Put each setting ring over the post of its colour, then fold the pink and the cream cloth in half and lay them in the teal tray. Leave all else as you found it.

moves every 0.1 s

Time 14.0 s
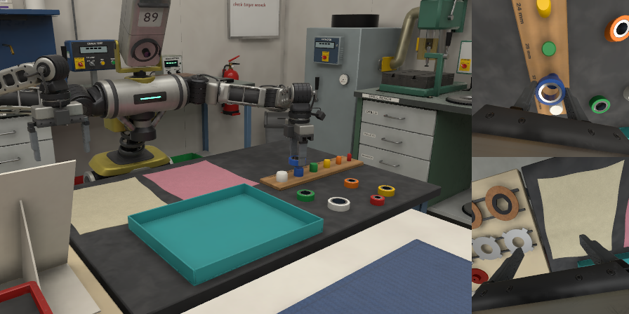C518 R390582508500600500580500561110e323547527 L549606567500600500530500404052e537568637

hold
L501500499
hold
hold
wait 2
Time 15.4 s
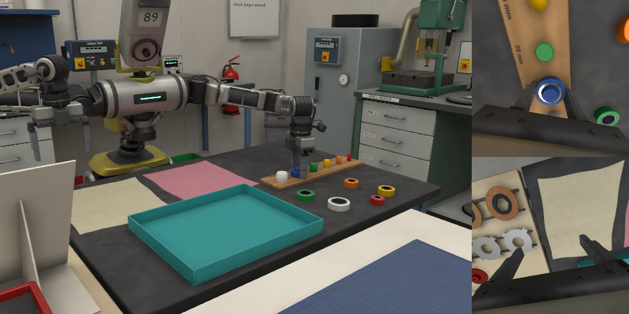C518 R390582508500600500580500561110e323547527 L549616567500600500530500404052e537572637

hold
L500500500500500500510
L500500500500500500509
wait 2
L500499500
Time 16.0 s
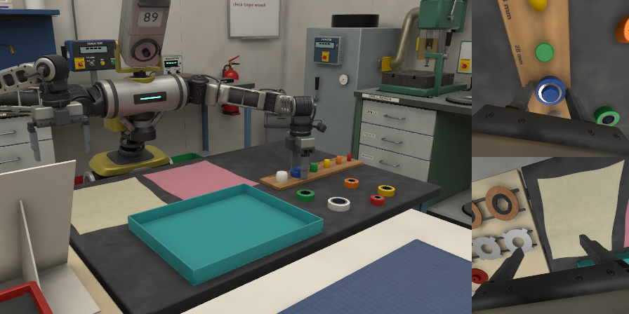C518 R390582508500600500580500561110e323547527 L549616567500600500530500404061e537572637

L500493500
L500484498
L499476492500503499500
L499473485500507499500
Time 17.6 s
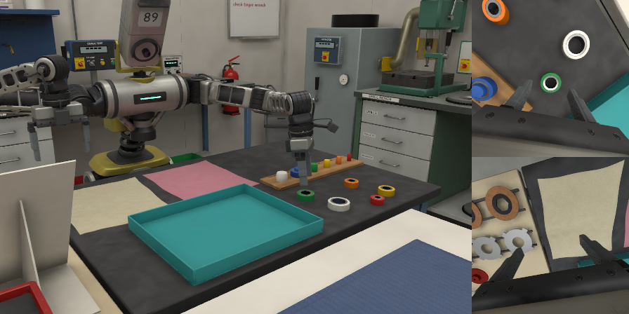C518 R390582508500600500580500561110e323547527 L549607529513599496470500405070e523562600

L500500499
hold
hold
hold
L500507500
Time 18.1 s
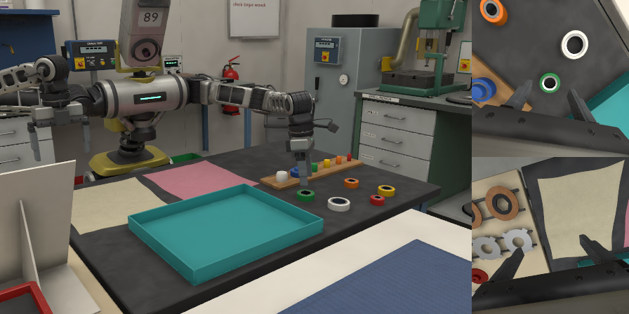C518 R390582508500600500580500561110e323547527 L549607528513599495469499405070e522562600

L501514500
L501521500501500500500
L501524500
L500523500e500506501
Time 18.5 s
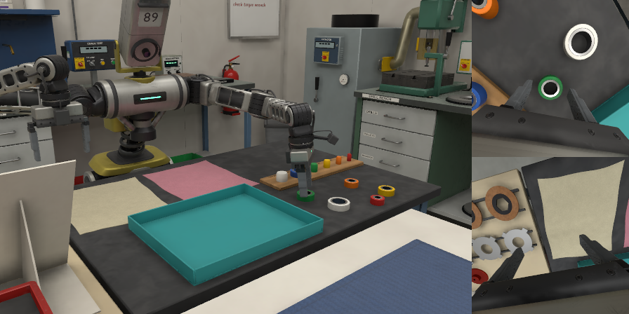C518 R390582508500600500580500561110e323547527 L549616528513599496469500405070e522566599

L501517500e500504502
L501508501
hold
L500500500
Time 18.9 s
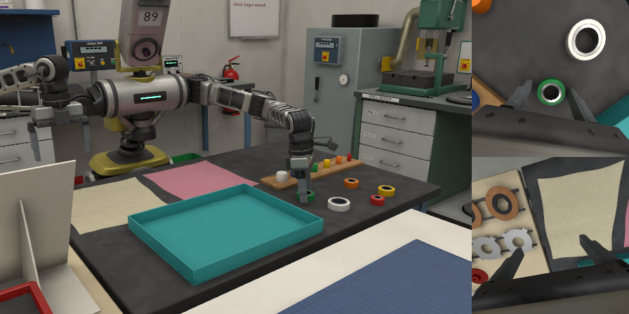C518 R390582508500600500580500561110e323546527 L549619528513599496469500405070e522567600

L500500500500500499460
L500500500500500500460
L500500500500500500460
L500500500500500500490
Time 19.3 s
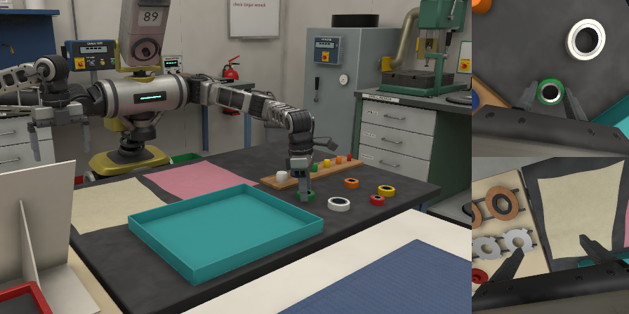C518 R390582508500600500580500561110e323546527 L549619528513599496469500405049e522568600

L500498500500500500490
L500492500500500500490
L500483501
L501470504
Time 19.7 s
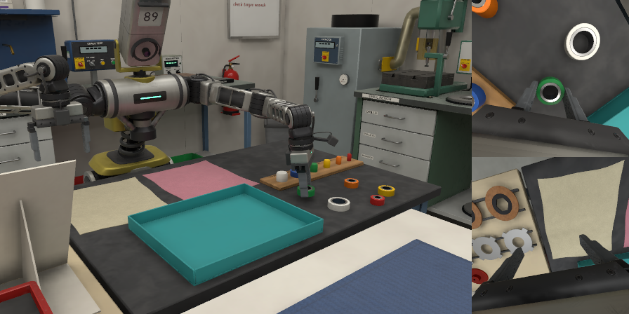C518 R390582508500600500580500561110e323546527 L549614529513599496469500405049e523566600

L504462511500499500500
L508469527500497500500
L512484542500495500500
L515494550500494501500
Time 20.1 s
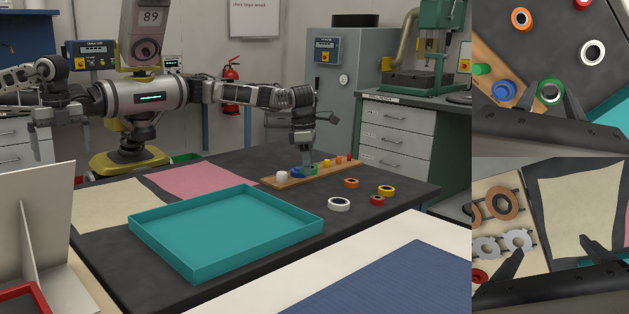C518 R390582508500600500580500561110e323546527 L553604542514599496474500403049e530563611

L514497551500495501500
L514501551501495500500
L514503551501495500500
L514506550501495501500e508502547
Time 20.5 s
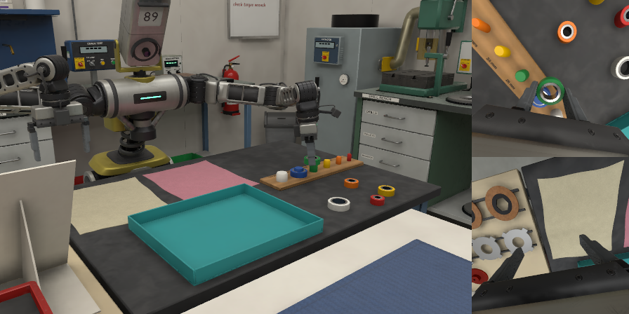C518 R390582508500600500580500561110e323546527 L560604564514599498481500402049e537565631

L513507546500495501500e505501544
L510506534500496500500e502501533
L506504521e501499519
L503500509e500500508
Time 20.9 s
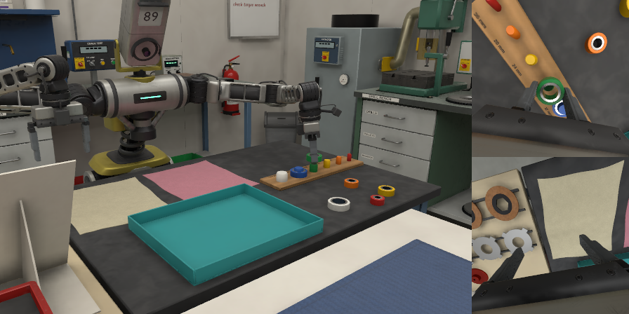C518 R390582508500600500580500561110e323546527 L563606577514599498486500401049e538565646

L501500503e500501502
L500500501500499500500
hold
hold
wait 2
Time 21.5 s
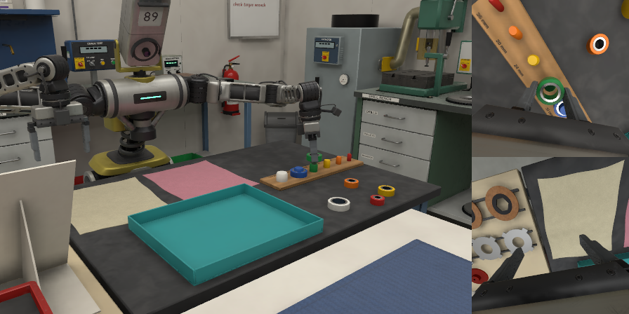C518 R390582508500600500580500561110e323546527 L563606577514599498487500401049e538565647

L500505500
L500511500
L500515501
L500517500
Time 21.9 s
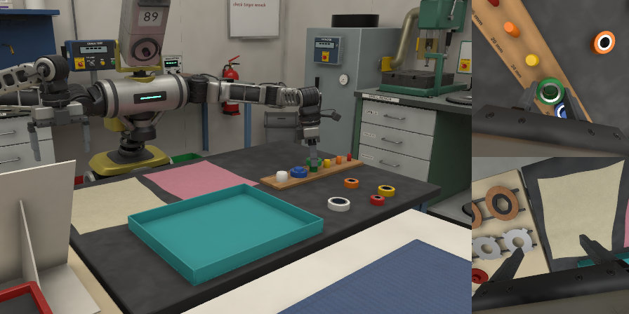C518 R390582508500600500580500561110e323546527 L563611577514599498487500401049e538567647

L500516500
L500514500
L500508500
hold
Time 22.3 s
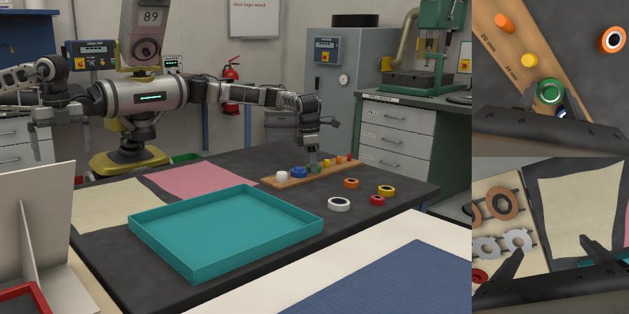C518 R390582508500600500580500561110e323546527 L563616577514599498487500401049e538569648

hold
L500500500500500500510
L500500500500500500508
hold
hold
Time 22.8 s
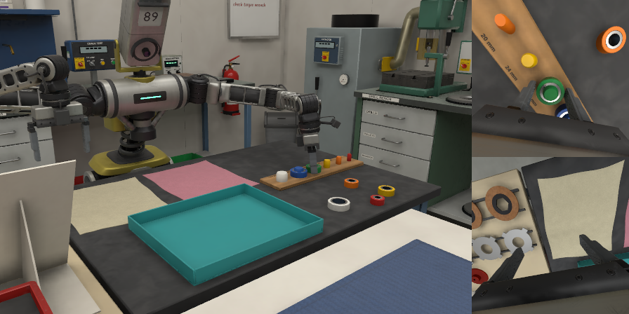C518 R390582508500600500580500561110e323546527 L563616577514599498487500401057e538569648

L500496500
L500487500
L505478495500501499500
L515472485500502498500
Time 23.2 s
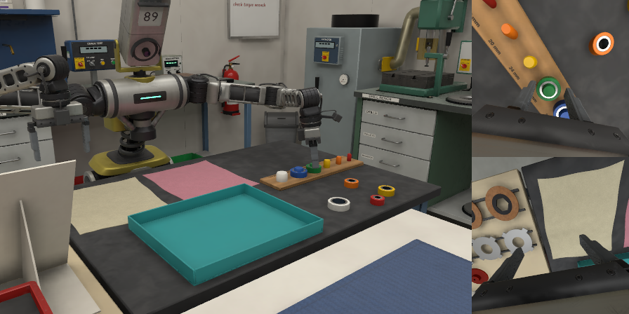C518 R390582508500600500580500561110e323546527 L565609576515599498486500401057e538567647

L525475475500503497500
L533486466500503496500
L538497462499504495505
L538504462499504494500
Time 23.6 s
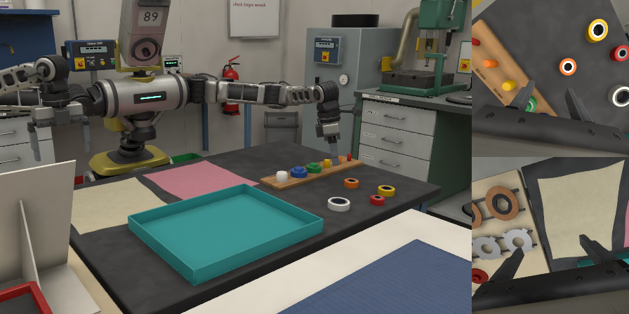C518 R390582508500600500580500561110e323546527 L579604561520598496481500402062e536564629

L533506468499503494500
L523505477499502495500
L515504487
L508502494500501498500
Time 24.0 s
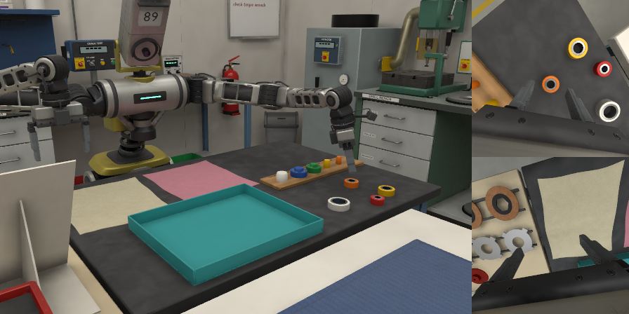C518 R390582508500600500580500561110e323546527 L588606553524597495478500402062e531561613

L503501497500501499500
hold
hold
L501507500
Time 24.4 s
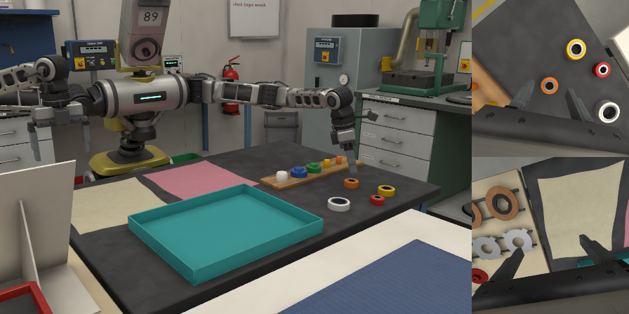C518 R390582508500600500580500561110e323546527 L588606552525597495478500403062e530561612

L501514500
L501521499499500500500
L501524498
L501523499
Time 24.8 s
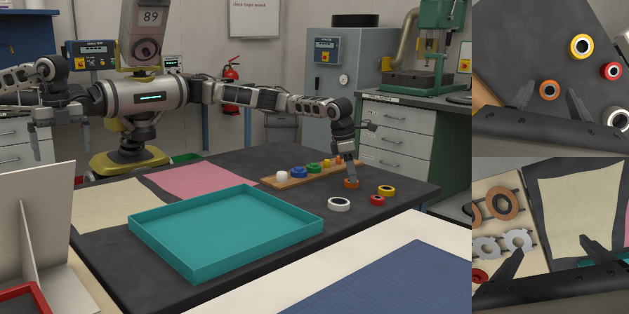C518 R390582508500600500580500561110e323546527 L589616552525597494478500403062e530565612

L500517500
L500509500
L500502500
hold
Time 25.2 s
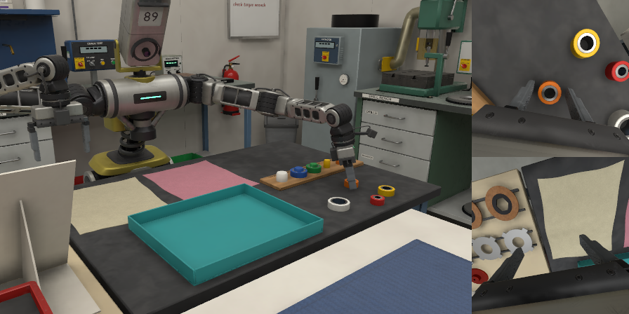C518 R390582508500600500580500561110e323546527 L589619552525597494478500403062e530567611

L500500501500500500460
L500500500500500500460
L500500500500500500460
hold
L500499500
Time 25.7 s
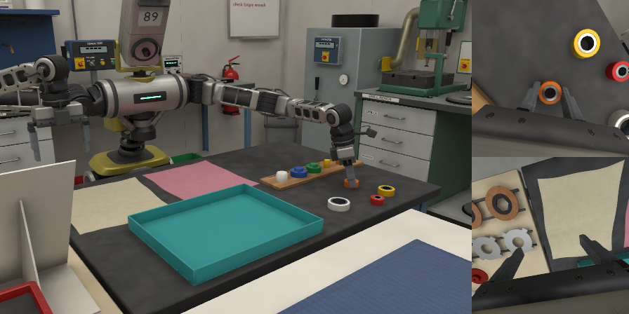C518 R390582508500600500580500561110e323546527 L589619552525597494478500403040e530567612

L500494500
L500485500
L500472502
L500464507500499500500e506481510
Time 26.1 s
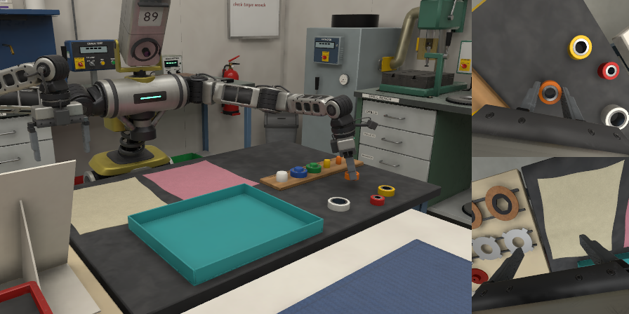C518 R390582508500600500580500561110e323546527 L589611553525597494478500403040e530564612

L500470522500497500500
L500481538500495500500
L500491547500495500500
L500497548500495501500
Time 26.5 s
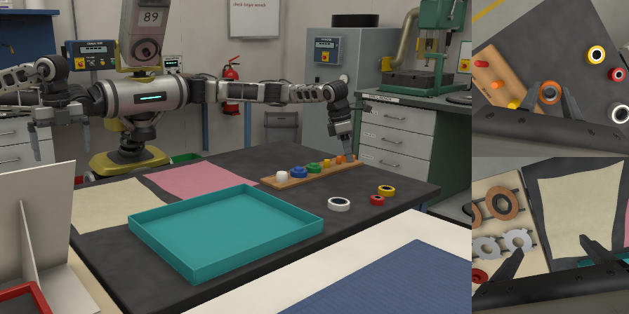C518 R390582508500600500580500561110e323547527 L589603569526596495484500401040e536562629

L500501548500494501500
L500503548500494500500
L500505547500495500500
L500506542500495501500
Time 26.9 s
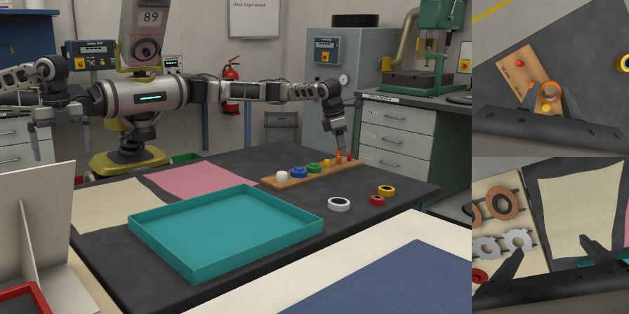C518 R390582508500600500580500561110e323547527 L589605589526596497492499400040e538564649

L500505531
L500503519501498500500
L500501509
hold
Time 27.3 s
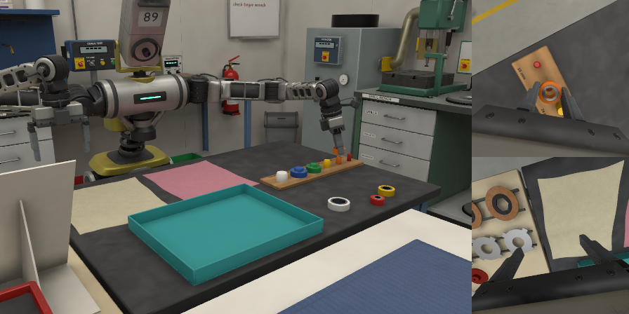C518 R390582508500600500580500561110e323547527 L589606596526597499495500400040e537564658

L500500501
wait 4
L501505500
L501511499
L501516499
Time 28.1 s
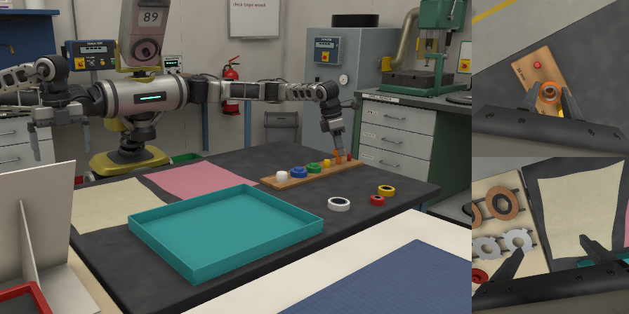C518 R390582508500600500580500561110e323547527 L589608596526597499495500400040e537565658

L500517500
L500516500
L500514500
L500508500
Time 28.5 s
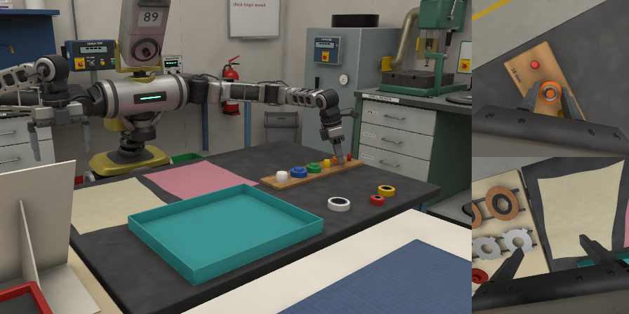C518 R390582508500600500580500561110e323547527 L589615596526597499495500400040e537567658

hold
hold
L500501500500500500510
L500501500500500500509
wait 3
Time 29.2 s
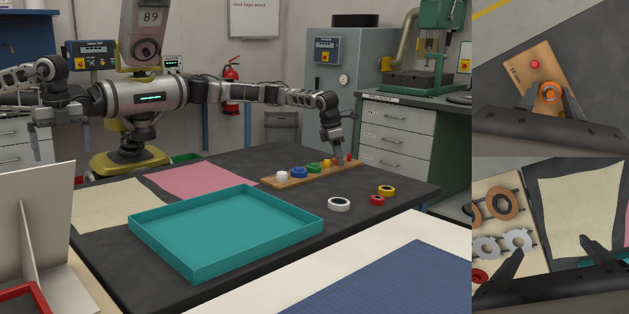C518 R390582508500600500580500561110e323547527 L589616596526597499495500400049e537567658

hold
L500495500
L500488500
L501479495499501499500
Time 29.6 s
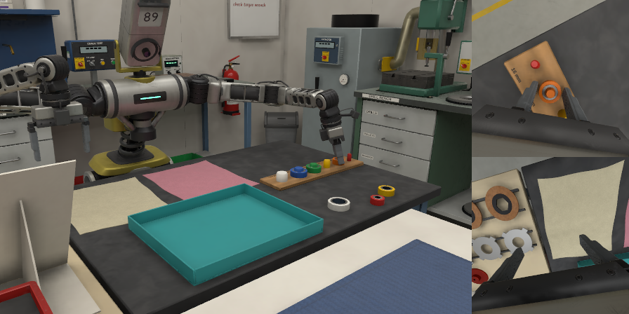C518 R390582508500600500580500561110e323547527 L589613596526597499495500400049e537566658

L502472486499503496500
L504474471499505493500e503491481
L505483457498508490500
L507491449498510488509
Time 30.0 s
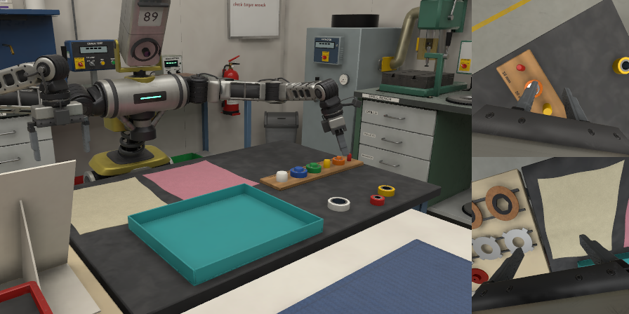C518 R390581508500600500580500561110e323546527 L591603585535594494488499401049e538563651

L507494448498510487500
L507494447497510486500
L507496446497511486500
L507499446497511487500
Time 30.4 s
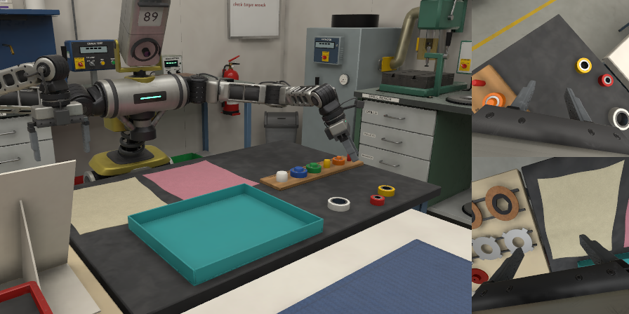C518 R390582508500600500580500561110e323546527 L593601565549586486474499403058e538564636

L506501446495510488500
L506504447494510488500
L506506447494510487500
L506507447494510488500
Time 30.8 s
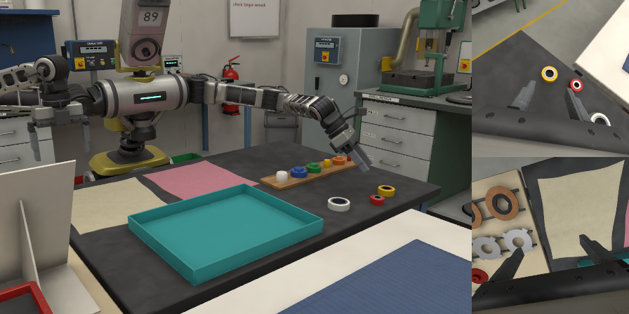C518 R390582508500600500580500561110e323546527 L596602539562573471458499409058e534567621

L505507449494510488500
L504507458495509490500
L503506471497506493500
L502503484498503496500
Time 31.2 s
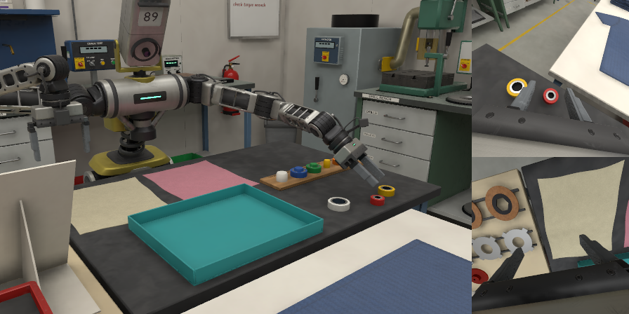C518 R390582508500600500580500561110e323546527 L598605521567562458447500415058e527569607

L501501493
hold
hold
hold
hold
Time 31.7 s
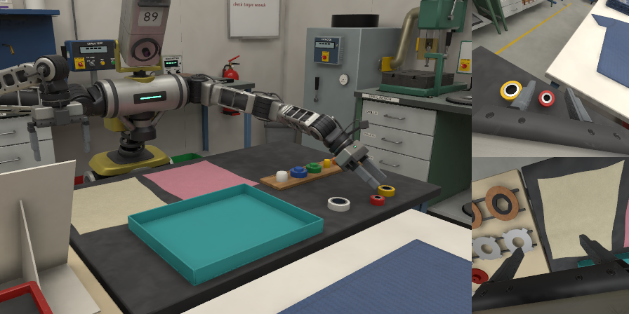C518 R390582508500600500580500561110e323546527 L598605519567560457446500416058e526570605

hold
hold
L500501500
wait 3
L500506500500501500500
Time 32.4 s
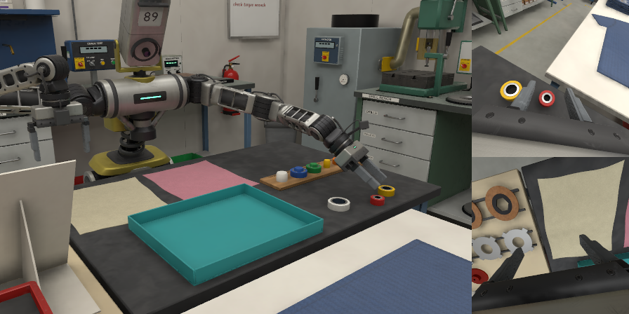C518 R390582508500600500580500561110e323546527 L598605519567560457446500416058e526570605

L500513500
L501521501
L501524500
L500522500
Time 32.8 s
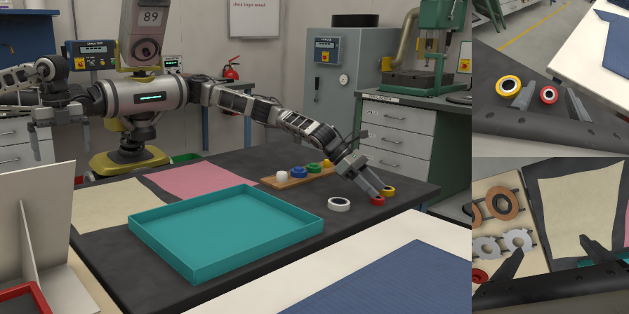C518 R390582508500600500580500561110e323546527 L599613519567560456445500416058e524573604

L500516500
L500509500
hold
hold
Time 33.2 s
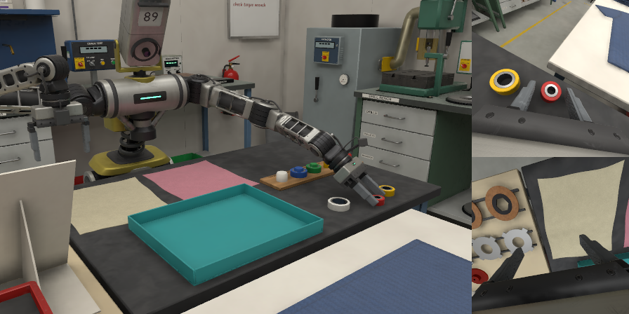C518 R390582508500600500580500561110e323546527 L598618519567560456445500416058e523575603

L500500500500500499460
L500500500500500499460
L500500501500500500460
hold
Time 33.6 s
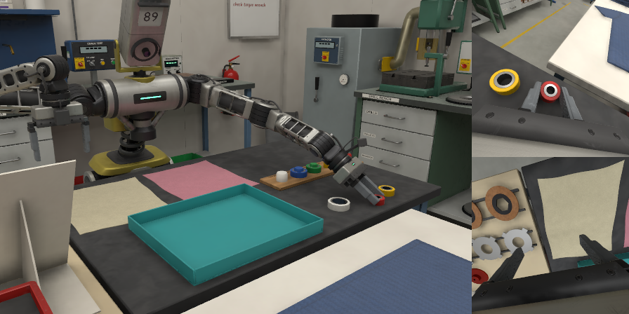C518 R390582508500600500580500561110e323546527 L598617519567560456445500416037e523575604

L500498500
L500492500
L500482500
L501469505500499500500
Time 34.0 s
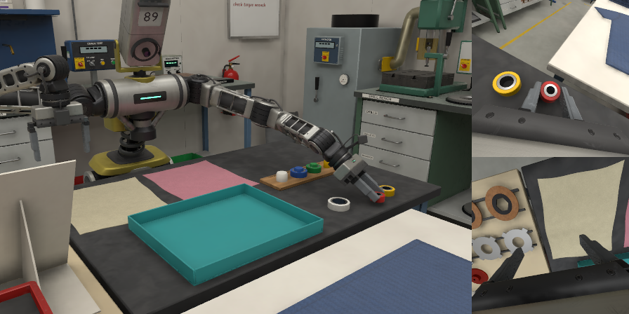C518 R390582508500600500580500561110e323546527 L598614519567560457446500416037e524574605

L500462512500496500500e515481518
L502471529500490500500
L502485543500485500500
L503493552500482500500
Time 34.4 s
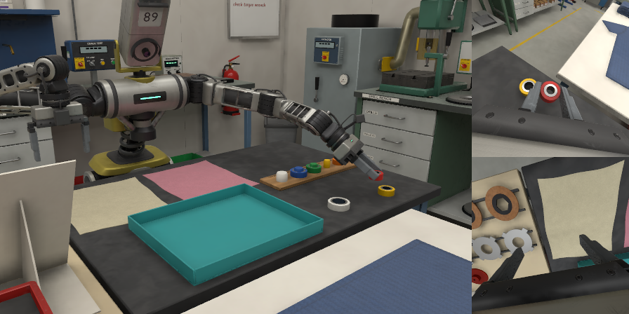C518 R390582508500600500580500561110e323547527 L599602530572560466457500410037e532568616

L503495554500481500500
L503496554500481500500
L503497554500480500500
L502499554500480501500
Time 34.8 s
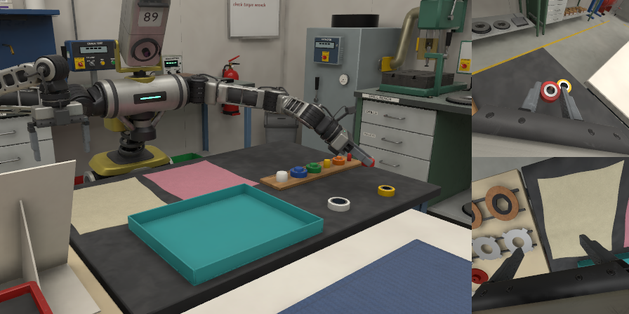C518 R390582508500600500580500561110e323547527 L600600553579560487484500401037e536568630

L502501554500481501500
L501503555500481500500
L501504555500481500500
L501505554500481500500
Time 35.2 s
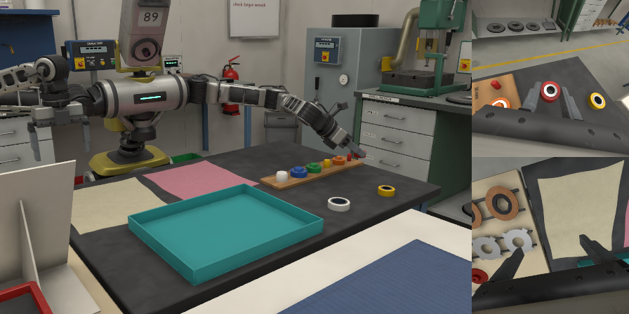C518 R390582508500600500580500561110e323547527 L600601577580560509511499401037e538568642

L501507554500481500500
L500508553501481500500
L500507549501482500500
L500505537500487501500
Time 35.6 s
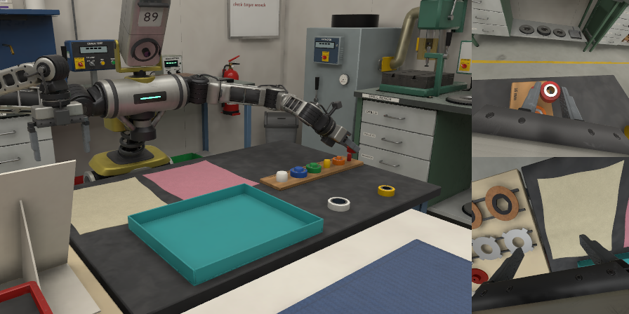C518 R390582508500600500580500561110e323547527 L600604599574560530538500407037e538569651

L500503523500492500500
L500501511500496500500
L500501504500498500500
hold
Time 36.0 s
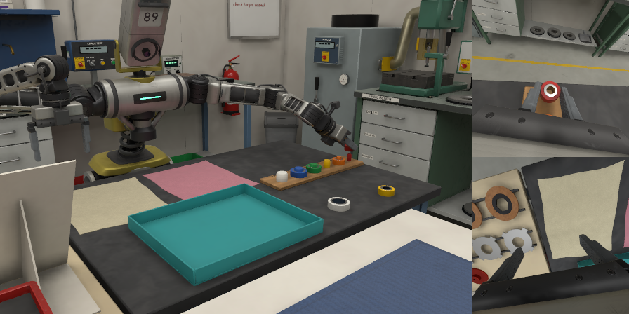C518 R390582508500600500580500561110e323547527 L600604606572560536545500411037e537569654

hold
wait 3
L500505500
L499510499
L499515499
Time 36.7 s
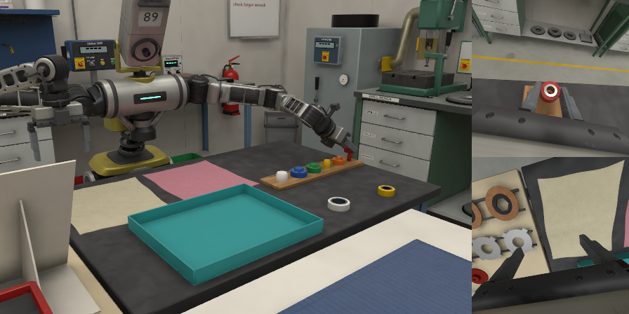C518 R390582508500600500580500561110e323547527 L600607606571560536545500411037e537570654

L500517499e500502498
L500517500
L500513500
L500508500
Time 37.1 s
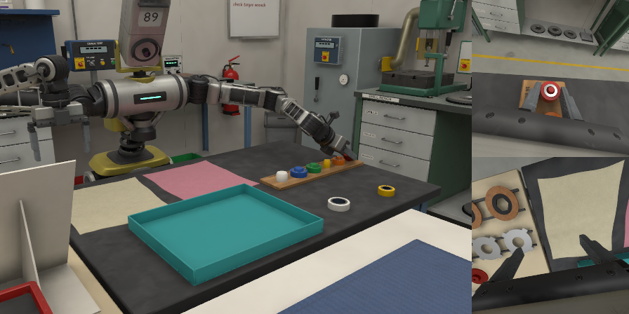C518 R390582508500600500580500561110e323547527 L600613605572560536545500411037e537571653

hold
hold
L500500500500500500510
L500500500500500500508
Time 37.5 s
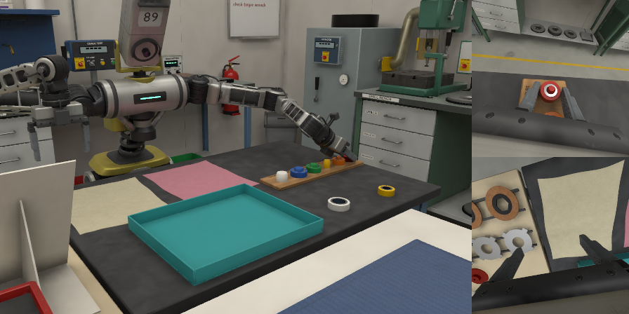C518 R390582508500600500580500561110e323547527 L600614605572560536545500411047e537571653

L500499500
L500493500
L500485499
L501476492500503500500
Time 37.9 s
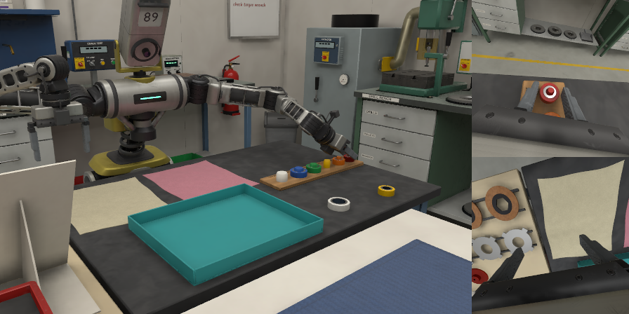C518 R390582508500600500580500561110e323547527 L600611605572560536545499411045e537570653

L503472483500506500500
L505478469500511500500
L507488458501515500521
L508495452501517500500
